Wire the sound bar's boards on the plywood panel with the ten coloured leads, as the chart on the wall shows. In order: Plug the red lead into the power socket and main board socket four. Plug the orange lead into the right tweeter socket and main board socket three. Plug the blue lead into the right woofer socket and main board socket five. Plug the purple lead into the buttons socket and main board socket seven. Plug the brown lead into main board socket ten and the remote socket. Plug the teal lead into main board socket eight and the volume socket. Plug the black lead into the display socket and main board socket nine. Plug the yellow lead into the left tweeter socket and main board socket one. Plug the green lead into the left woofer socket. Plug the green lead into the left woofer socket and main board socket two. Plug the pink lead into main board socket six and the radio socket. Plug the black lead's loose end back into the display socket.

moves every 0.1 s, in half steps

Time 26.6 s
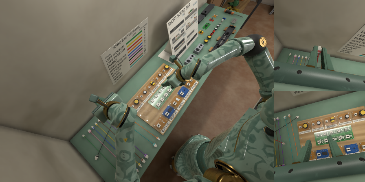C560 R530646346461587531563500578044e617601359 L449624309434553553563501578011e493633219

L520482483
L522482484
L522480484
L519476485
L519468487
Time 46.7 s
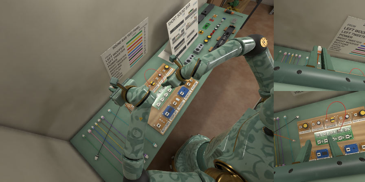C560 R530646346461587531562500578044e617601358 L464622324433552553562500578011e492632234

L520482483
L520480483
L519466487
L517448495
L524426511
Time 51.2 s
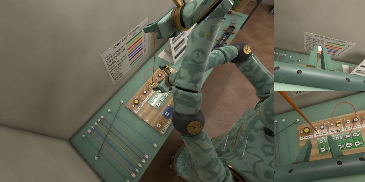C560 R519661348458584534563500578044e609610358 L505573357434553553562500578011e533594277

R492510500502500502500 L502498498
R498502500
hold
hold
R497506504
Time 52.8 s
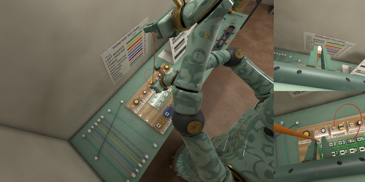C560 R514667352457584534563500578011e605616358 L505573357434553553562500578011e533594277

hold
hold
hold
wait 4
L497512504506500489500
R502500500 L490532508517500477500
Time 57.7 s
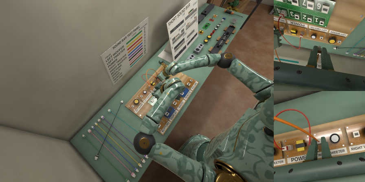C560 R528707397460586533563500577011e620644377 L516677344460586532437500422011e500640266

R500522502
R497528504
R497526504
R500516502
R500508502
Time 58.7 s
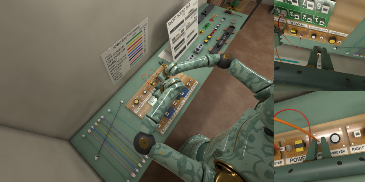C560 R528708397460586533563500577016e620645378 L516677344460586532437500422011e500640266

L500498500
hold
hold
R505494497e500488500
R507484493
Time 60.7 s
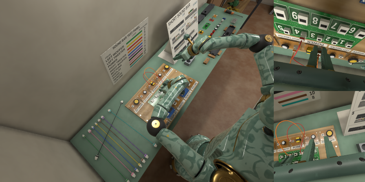C560 R556663405452579539563500578026e655623385 L532701365461586532438501422011e514654285

L507522505
L502510502
hold
hold
hold
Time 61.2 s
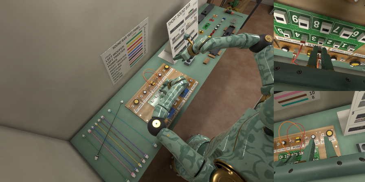C560 R556663405452579539563500578026e655623385 L532703365461586533437501422011e515656286

hold
hold
R502498498
L500500498
L500504498
L500508498500500502500
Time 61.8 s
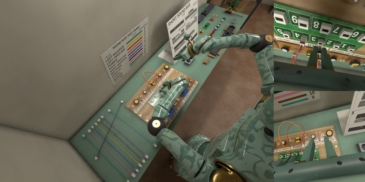C560 R556663405452579539563500578026e655623385 L532703365460586533438501422011e515656286

L500512498
L500514498
L500516498502500500500
L500516500
L498520500
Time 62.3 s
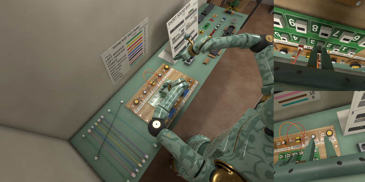C560 R557662405452579539563500578026e655622385 L532706365459585534438501422011e516658286

L498526502
hold
L498516500
L500506500
L500502498
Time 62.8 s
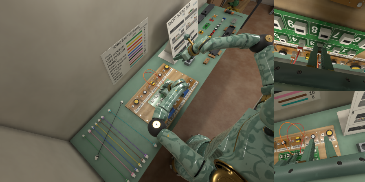C560 R556663405452579539563500578026e655623385 L532707365459585533438501422011e516659286

L500500498
hold
hold
L502500500498500500515
hold
hold
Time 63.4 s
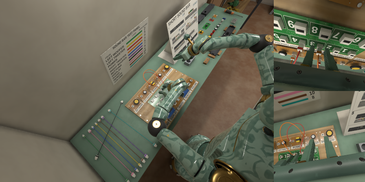C560 R556663405452579539563500578026e655623385 L532708365460585533438500422026e516659286

L500498498
L503492496
L507484493
L514468489
L520448483
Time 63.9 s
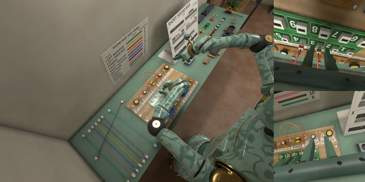C560 R556663405452579539563500578026e655623385 L534704364460586533438500422026e515657286

L518428481
L514412482498504502500
L494414478493518505503
L469428473488538510500
L438448463480560517500
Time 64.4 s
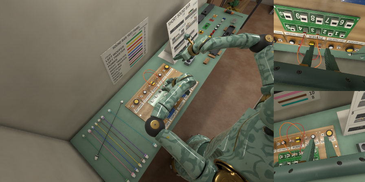C560 R557663405452579539563500578026e655623385 L534685358461585535427495432029e511644282

L415464457473578523500
L403474452470588527500
L399478452470592527500
L400478450468592526500e462526421
L400476450468594528500
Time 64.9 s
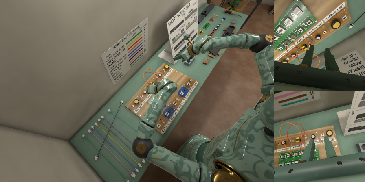C560 R556663405452579539563500578026e655622385 L509677346471587539406466505029e497649261

L400476450470594529500
L399480452470592529500
L400488450471586533500
L400504448474576538500
L397518443479568543500
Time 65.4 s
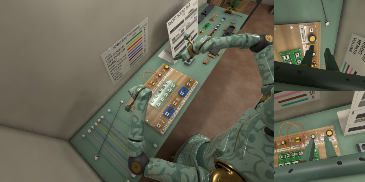C560 R556663405452579539563500578026e655622385 L483674333475590536452457576029e493653247

L397530441483558546500
L399538442486552548500
L397540441486552550500
L395540441486552550500
L399538442488550549500
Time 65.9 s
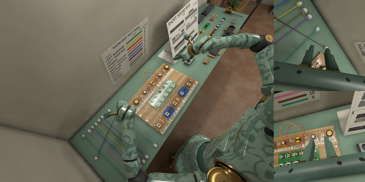C560 R556663405452579539563500578026e655622385 L455683317457581540513462592029e493662228

L403540444489548547500
L405540447489546547500
L412540450492536541500
L425542459493524535500
L438544465496514530500
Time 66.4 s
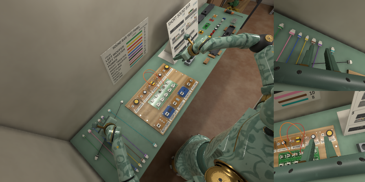C560 R556663405452579539563500578026e655622385 L432694304444566550554484582029e496666213

L443546468497510526500
L447546471500508522500
L450544474500506522500
L460536478498504518500
L471526484499502514500
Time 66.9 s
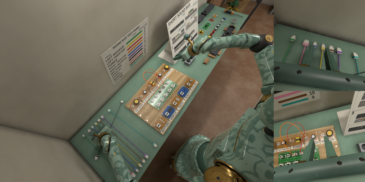C560 R556663405452579539563500578026e655622385 L418705297435555552562498579029e497670210

L483514491500502508500
L494506497
hold
hold
hold
L498506502500500500488
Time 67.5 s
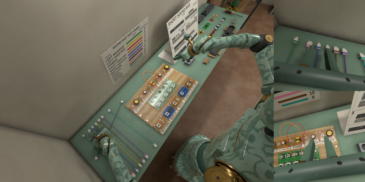C560 R556663405452579539563500578026e655622385 L415708296434553553562500578029e498671211

L493514505
L490524508500498500500
L489526512
L488522510
L488512510
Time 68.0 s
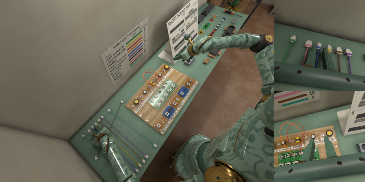C560 R556663405452579539563500578026e655622385 L412713298434553553562500579017e497673216

L486504509
L487500512
L490500508
hold
L498498500
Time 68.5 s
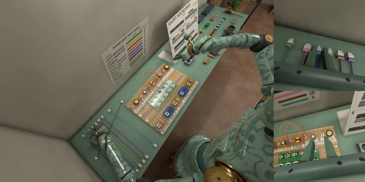C560 R556663405452579539563500578026e655622385 L410714300434553553562500579017e497674220

hold
L500498498500500500483
hold
hold
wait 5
R497488493 L502490500
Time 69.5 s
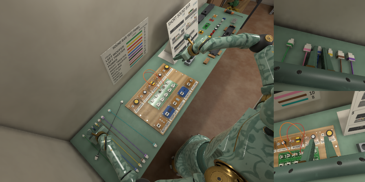C560 R556663405452579539563500578026e655622385 L410714300434553552562500579011e497674220

R495476485498500498518 L504476499
R485468462 L507450493
R473468440498500498500 L513428488
R463474419497500495500 L522402484
R460480411495500495500 L526384481500502500500
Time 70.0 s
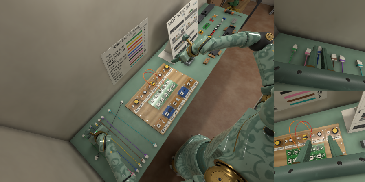C560 R551656394454580537563500578044e648616382 L412699298433553552562500579011e496668214

R459484408495500495500 L527372479
R457482406497500495500 L527368479
R455484406497500495500 L526364483
R457482406495500495500 L523362484
R457484406495500495500 L523360486
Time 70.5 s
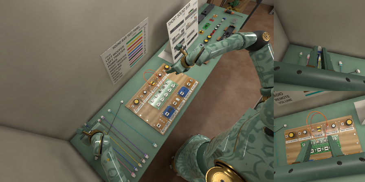C560 R539652369458584534563500578044e631607372 L419666293434553553562500578011e495656206

R459482408497498495500e439468445 L523362484
R462484413497498495500e446472444 L524364482
R466486424497500495500 L524368480
R477492449496500497500 L524388482
R489494473 L524414482
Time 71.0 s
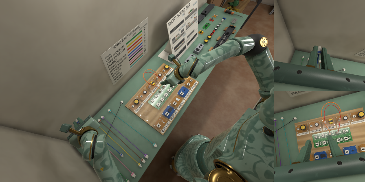C560 R530648349462587532563499578044e618601359 L425632288434553553562500578011e493646210

R496496489 L523444484
L522466484
L520480483
L520482483
L522482484
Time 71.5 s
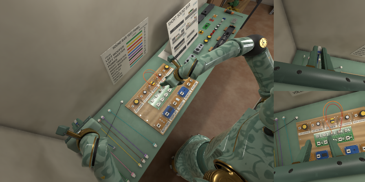C560 R529648348461587531563500578044e617601358 L431623284434553553562500578011e494643209

L520482483
L519480485
L519472487
L520452494
L521428506
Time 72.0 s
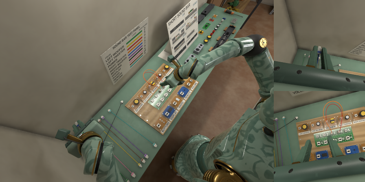C560 R529648348461587531563500578044e617601358 L436615280434553553562500578011e494640208

L530408526
L541394543
L549388552
L554386557
L559396565
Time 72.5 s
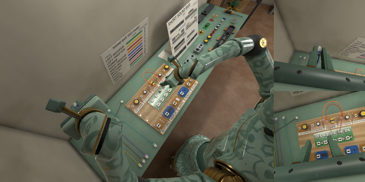C560 R529648348461587531563500578044e617601358 L446589291434554553563500578011e494623229

L565412572
L579440585
L593464600
L599484609
L602494614
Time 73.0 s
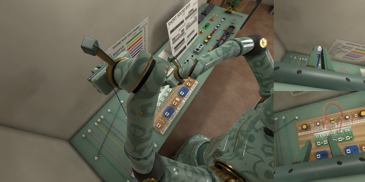C560 R529648348461587531563500578044e617601358 L467575315433553552562500578011e503608249

L604496614
L601496609e555466572
L591494597
L578494582
L564496570
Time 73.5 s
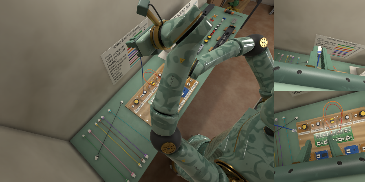C560 R529648348461587531563500578044e617601358 L491574342434553552562500578011e517600267

L555496562
L552494555
L549494550
L537496538
L524498523
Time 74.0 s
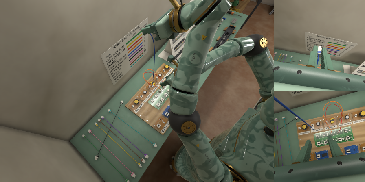C560 R529648348461587531563500578044e617601358 L504573356434553553562500578011e532596278

L510498510
hold
L502498498
L502498498
hold
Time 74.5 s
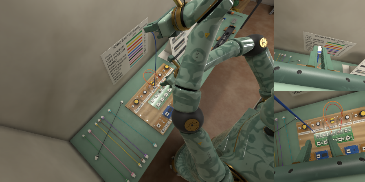C560 R529648348461587531563500578044e617601358 L505573358434553553562500578011e533596279

hold
hold
hold
hold
hold
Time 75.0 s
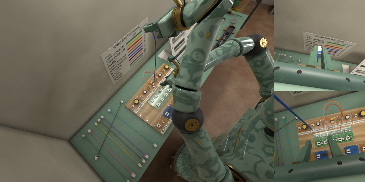C560 R529648348461587531563500578044e617601358 L505573358434553553562500578011e533596279

hold
hold
hold
hold
hold
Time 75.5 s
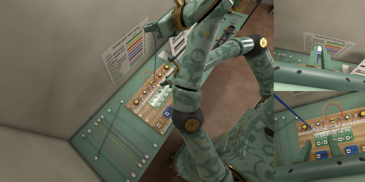C560 R529648348461587531563500578044e617601358 L505573358434553553562500578011e533596279

R494510499
R484524497
R472546497
R464558499502500502500
R458562504
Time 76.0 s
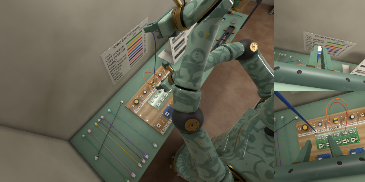C560 R523658348461586532563500578044e612606358 L505573358434553553562500578011e533596279

R459556510502500502500
R466542516
R475526515
R486510511
R495502505
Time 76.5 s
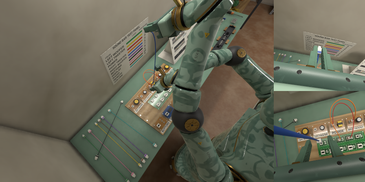C560 R516667351460586532563500578044e605614357 L505573358434553553562500578011e533596279

hold
hold
R500500498500500500460
R500500498500500500460
R500500498500500500461
hold
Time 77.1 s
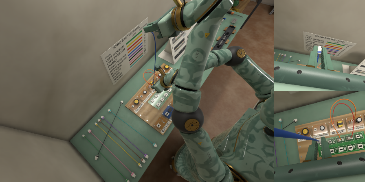C560 R515667351460586532563500578011e605614357 L505573358434553553562500578011e533596279

hold
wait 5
R502498500 L501512504508494491500
R504498503 L500528510516486481500
R511500514 L496556522529476465500
R523502527 L494578529542466451500
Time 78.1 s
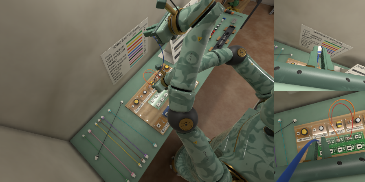C560 R517667353460586532563500578011e606614358 L505581361437556554550477583011e531599280

R540506547 L493592533550460443500
R551508561 L497596536553458439500
R558508566 L497596536553458439500e455556501
R558508566 L497594534551458439500
R558508566 L500592531549456438500
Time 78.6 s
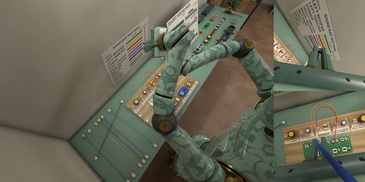C560 R531669369460586532563500578011e620615370 L503606371448561560492427567011e519614281

R558508570 L505590525546450440500
R558508570498500498500 L515586517542442443500
R559508571 L525582509536436444500
R560506569500502498500e560508526 L532578504529434445500
R560508569 L535578501530432443500
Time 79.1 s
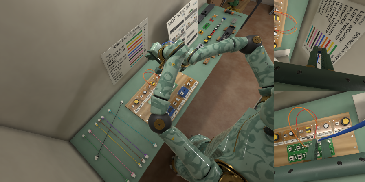C560 R546672388461587532563500578011e637619380 L508629375449567554429432518011e516626284

R560506569 L533578498530430443500
R556512568 L533578500528430442500
R544520566500500498500 L533576500527432444500
R529534559 L535576497526434448500
R503558547 L537578489523444458500
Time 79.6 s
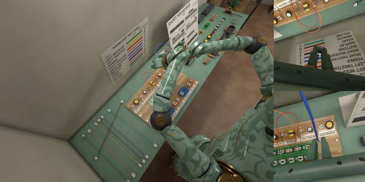C560 R557678405462587531563499578011e650625385 L517649375455578543414476455011e518633288

R480576539 L539578479517452467500
R465582534 L540578471511462476500
R459574531 L543574468505468483500
R460564527500500502500 L545574466505470485500
R465552524 L541570467505472487500
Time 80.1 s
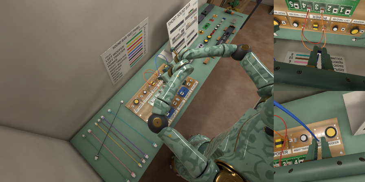C560 R548698414462587531563500578011e640637385 L528670368458583537430496428011e515641287

R474538519e467522493 L532556474502478488500
R481528513 L524538482502484492500
R489516506 L514518491
R493510503
R496504501
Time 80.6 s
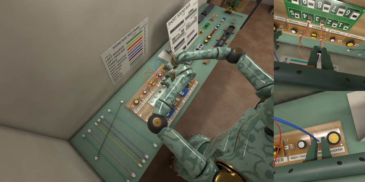C560 R545704417462587531563500578011e635642384 L532677364458584534437500422011e515644287

R498500500
hold
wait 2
R500502498
R500508498
R500512498
